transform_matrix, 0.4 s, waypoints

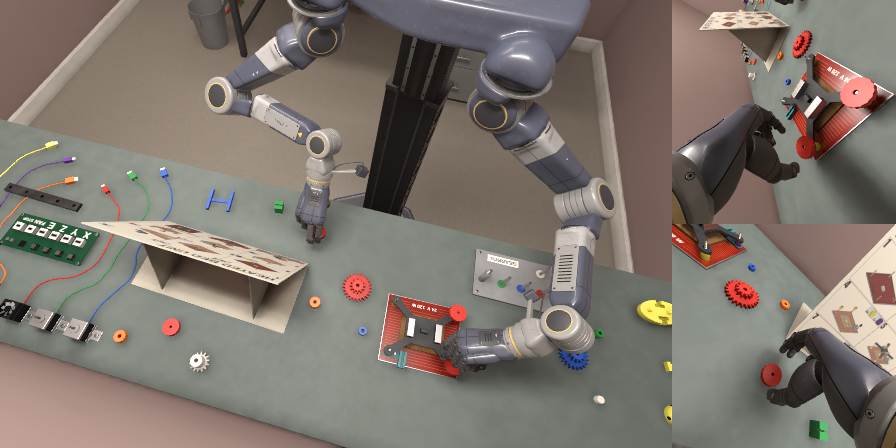R 342 -51 47, 0 0 -100, 96 29 0, 62, tips 15 9 125, 24 85 126, 6 85 125, -10 41 66, -21 39 59. L 483 399 86, 38 8 -92, -22 97 -1, 35, tips 14 -13 124, 15 -81 125, 6 -44 73, -10 -39 63, -22 -39 56. Base. Camera 726 193 921, -42 -21 -88, -50 86 3
right matrix: -0.290 0.957 -0.002 0.342 0.957 0.290 -0.001 -0.051 0.000 -0.002 -1.000 0.047; gripper: 0.062; thumb: 0.015 0.009 0.125; index: 0.024 0.085 0.126; middle: 0.006 0.085 0.125; ring: -0.010 0.041 0.066; little: -0.021 0.039 0.059
left matrix: -0.897 -0.223 0.382 0.483 -0.207 0.975 0.083 0.399 -0.391 -0.005 -0.920 0.086; gripper: 0.035; thumb: 0.014 -0.013 0.124; index: 0.015 -0.081 0.125; middle: 0.006 -0.044 0.073; ring: -0.010 -0.039 0.063; little: -0.022 -0.039 0.056
base: 0.000 0.000 0.000

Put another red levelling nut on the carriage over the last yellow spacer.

right matrix: -0.291 0.957 -0.002 0.341 0.957 0.291 -0.001 -0.051 0.000 -0.002 -1.000 0.048; thumb: 0.015 0.008 0.125; index: 0.024 0.086 0.126; ring: -0.010 0.040 0.066
left matrix: -0.974 -0.224 -0.001 0.483 -0.224 0.974 -0.001 0.401 0.001 0.000 -1.000 0.113; thumb: 0.015 -0.013 0.124; index: 0.015 -0.080 0.125; middle: 0.006 -0.044 0.074; ring: -0.010 -0.040 0.066; little: -0.021 -0.039 0.059
